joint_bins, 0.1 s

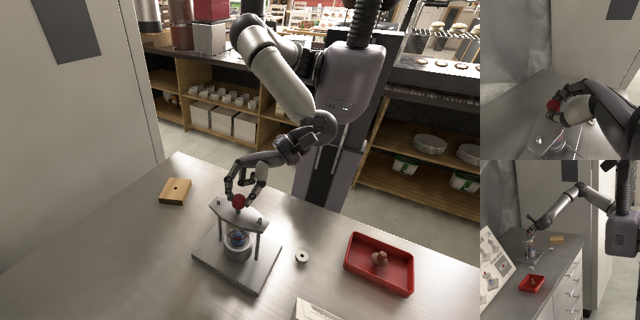R joints 119 18 54 97 63 89 1, 602 -85 180, 73 3 -68, 6 -100 2, 18, tips 13 23 105, 20 54 105, 6 54 105, -9 36 46. Torso joints 782. Base. Camera 888 68 510, -71 -38 -59, -48 87 2

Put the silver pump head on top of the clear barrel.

128 128 128 128 128 128 128 10 128 128 128 128 128 128 128 128 128 128 128 128 128 128 128 128
